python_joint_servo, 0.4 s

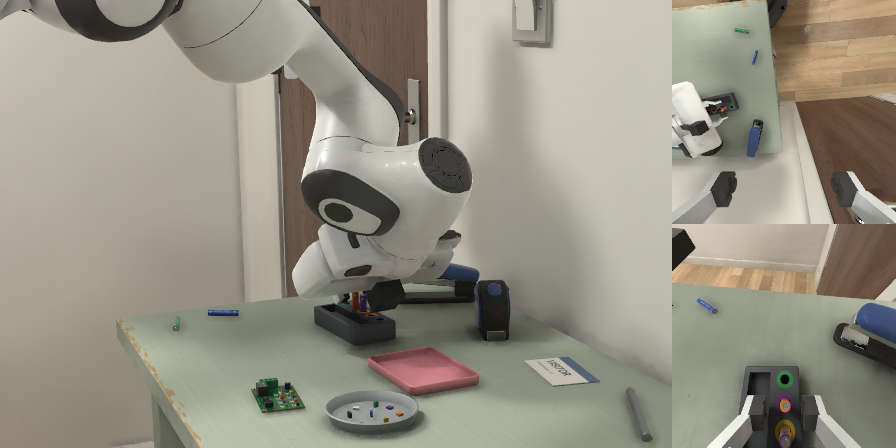R joints 11 44 14 95 55 49 59, 659 4 847, -15 73 -67, 98 20 0, 29. L joints 11 4 5 107 0 70 16, 618 203 1120, 0 0 -100, 0 100 0, 80. Camera 275 -1311 1217, 26 94 -20, 96 -27 -3
right.servo_j([0.200, 0.769, 0.243, 1.649, 0.953, 0.847, 1.034])
right.gripper.move(0.029)
left.servo_j([0.194, 0.067, 0.082, 1.860, -0.006, 1.215, 0.278])
left.gripper.move(0.080)

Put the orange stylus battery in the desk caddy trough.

right.gripper.move(0.004)
